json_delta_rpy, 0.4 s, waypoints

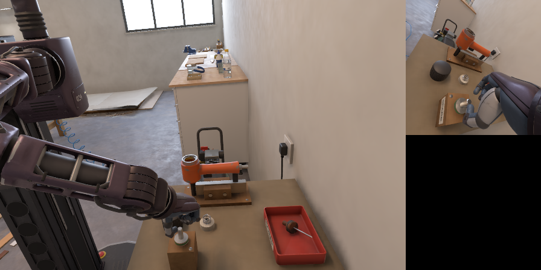R 379 -383 109, 0 0 -100, 71 71 0, 14, tips 14 21 90, 14 58 91, 5 37 62, -8 34 55, -18 32 50. Base. Camera 398 -809 524, 10 90 -41, 98 -15 -9

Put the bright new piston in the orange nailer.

{"arm": {"position": {"x": 0.0, "y": 0.0, "z": -18.0}, "rotation": {"roll": -0.1, "pitch": 0.0, "yaw": 0.0}, "thumb": {"thumb_x": -0.1, "thumb_y": -1.2, "thumb_z": 1.0}, "index": {"index_x": -0.4, "index_y": 0.4, "index_z": -0.3}, "middle": {"middle_x": 0.0, "middle_y": -0.5, "middle_z": -0.8}, "ring": {"ring_x": 0.0, "ring_y": 0.0, "ring_z": -0.4}, "little": {"little_x": 0.2, "little_y": 0.1, "little_z": -0.2}}, "base": {"forward": -0.5, "left": 0.0, "turn_left": 0.0}}
